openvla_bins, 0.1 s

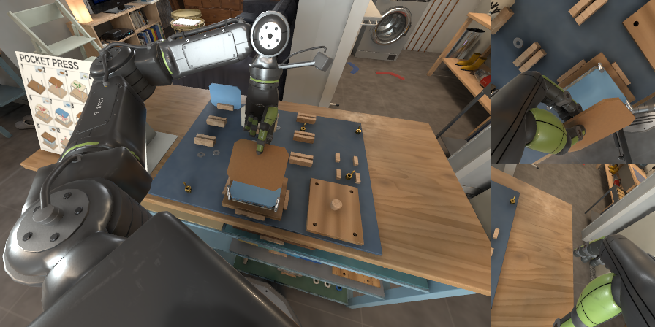R 392 -13 253, 0 64 77, 61 -61 51, 96, tips 15 -12 123, 21 106 124, 4 106 125, -13 107 122, -28 104 102. L 35 -33 443, -21 98 2, -17 -2 -98, 0, tips 15 -38 124, 24 -52 125, 6 -52 125, -10 -42 56, -22 -42 51. Base. Head 38 50. Camera 483, 0 -64 -77

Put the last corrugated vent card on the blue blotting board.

128 128 128 128 128 128 255 128 128 128 128 128 128 128 128 128 128 128 128 128 128 128 129 132 133 135 127 124 0 128 128 128 128 128 128 128 128 128 128 128 128 128 128 128 128 128 128 128 128
